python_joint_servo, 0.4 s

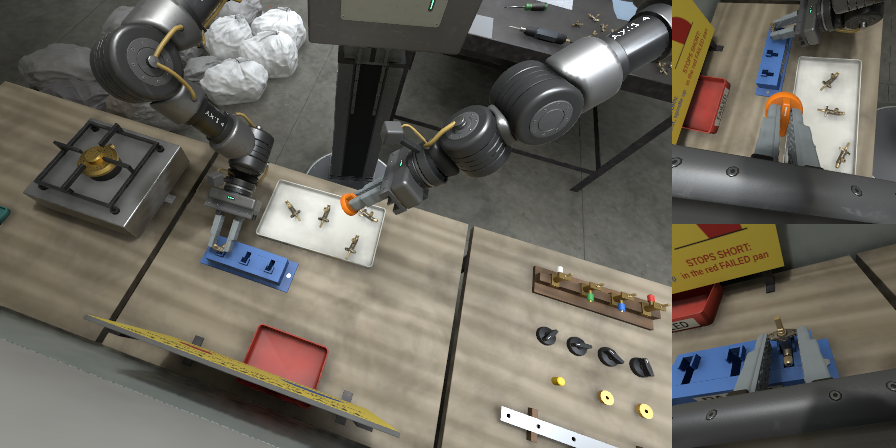R joints 88 25 -148 111 -57 -88 24, 567 -344 884, 90 -23 -37, -25 -97 0, 28. L joints 114 14 -125 100 -14 14 -104, 541 -54 1081, 6 -67 -74, -93 24 -29, 10. Torso joints 777. Base. Camera 822 -107 1562, -43 3 -90, -5 100 5
right.servo_j([1.529, 0.437, -2.583, 1.944, -0.988, -1.543, 0.416])
right.gripper.move(0.028)
left.servo_j([1.982, 0.243, -2.176, 1.743, -0.249, 0.242, -1.817])
left.gripper.move(0.010)
torso.move(0.777)
base.move(0.000, 0.000, 0.000)

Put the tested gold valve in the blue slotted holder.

right.servo_j([1.498, 0.414, -2.581, 1.910, -1.067, -1.544, 0.505])
right.gripper.move(0.000)
left.gripper.move(0.000)
